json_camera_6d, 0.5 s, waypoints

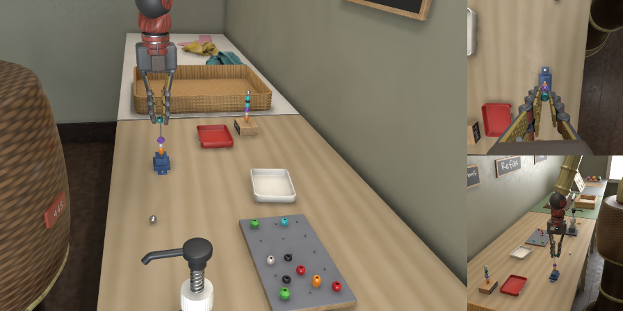R -189 -103 994, -5 88 48, -96 9 -26, 14. Camera 531, 5 -88 -47
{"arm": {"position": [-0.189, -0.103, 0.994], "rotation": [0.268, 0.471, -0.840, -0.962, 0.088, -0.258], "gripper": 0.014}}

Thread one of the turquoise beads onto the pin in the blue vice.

{"arm": {"position": [-0.191, -0.074, 1.010], "rotation": [0.275, 0.465, -0.841, -0.960, 0.083, -0.268], "gripper": 0.000}}
